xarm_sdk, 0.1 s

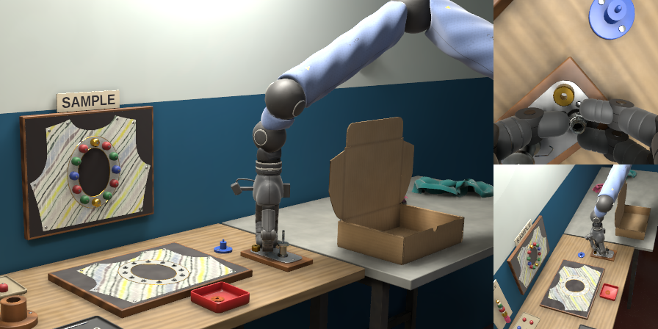R 782 15 19, 0 0 -100, 51 -86 0, 8, tips 0 -17 159, 15 13 160, -15 13 161. Camera 10 1419 526, 50 -84 -19, -86 -51 2
arm.set_servo_cartesian([781.6, 15.2, 19.1, 180.0, 0.2, 31.0])
arm.set_gripper_position(43)
arm.move_thumb(0.0, -17.4, 159.2)
arm.move_index(15.2, 12.9, 160.2)
arm.move_middle(-15.2, 12.6, 160.6)

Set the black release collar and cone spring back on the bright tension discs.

arm.set_servo_cartesian([781.5, 15.2, 19.2, 180.0, 0.2, 31.0])
arm.set_gripper_position(0)
arm.move_thumb(0.0, -14.2, 159.0)
arm.move_index(15.2, 10.0, 159.8)
arm.move_middle(-15.2, 9.2, 160.1)
